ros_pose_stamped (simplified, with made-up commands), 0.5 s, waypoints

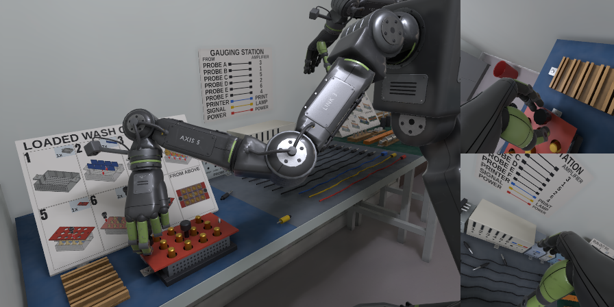R 424 51 363, 0 0 -100, 100 0 0, 96, tips 15 -12 123, 21 106 124, 4 106 125, -13 107 122, -28 104 102. L 96 726 76, 17 -6 -98, 94 -28 18, 34, tips 15 -22 124, 24 -71 125, 6 -72 125, -10 -40 66, -21 -39 60. Base. Camera -444 750 394, 89 -36 -29, -39 -92 -6
right_pose: {position: {x: 0.4238, y: 0.0510, z: 0.3626}, orientation: {x: 0.707, y: 0.707, z: -0.001, w: 0.000}}
right_gripper: {position: 0.0960}
right_thumb: {thumb_x: 0.0150, thumb_y: -0.0120, thumb_z: 0.1231}
right_index: {index_x: 0.0211, index_y: 0.1056, index_z: 0.1242}
right_middle: {middle_x: 0.0040, middle_y: 0.1063, middle_z: 0.1253}
right_ring: {ring_x: -0.0125, ring_y: 0.1067, ring_z: 0.1216}
right_little: {little_x: -0.0281, little_y: 0.1044, little_z: 0.1022}
left_pose: {position: {x: 0.0959, y: 0.7259, z: 0.0757}, orientation: {x: 0.798, y: 0.597, z: 0.051, w: 0.073}}
left_gripper: {position: 0.0341}
left_thumb: {thumb_x: 0.0149, thumb_y: -0.0224, thumb_z: 0.1240}
left_index: {index_x: 0.0240, index_y: -0.0712, index_z: 0.1252}
left_middle: {middle_x: 0.0063, middle_y: -0.0718, middle_z: 0.1254}
left_ring: {ring_x: -0.0097, ring_y: -0.0403, ring_z: 0.0656}
left_little: {little_x: -0.0214, little_y: -0.0390, little_z: 0.0598}
base: {forward: 0.0000, left: 0.0000, turn_left: 0.000}

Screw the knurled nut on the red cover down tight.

right_pose: {position: {x: 0.4240, y: 0.0510, z: 0.3627}, orientation: {x: 0.707, y: 0.707, z: -0.001, w: 0.000}}
left_pose: {position: {x: 0.0966, y: 0.7270, z: 0.0751}, orientation: {x: 0.802, y: 0.591, z: 0.049, w: 0.070}}
left_gripper: {position: 0.0202}
left_thumb: {thumb_x: 0.0150, thumb_y: -0.0284, thumb_z: 0.1244}
left_index: {index_x: 0.0240, index_y: -0.0624, index_z: 0.1253}
left_middle: {middle_x: 0.0063, middle_y: -0.0627, middle_z: 0.1255}
left_ring: {ring_x: -0.0098, ring_y: -0.0404, ring_z: 0.0655}
left_little: {little_x: -0.0211, little_y: -0.0391, little_z: 0.0593}
base: {forward: 0.0001, left: 0.0001, turn_left: 0.000}
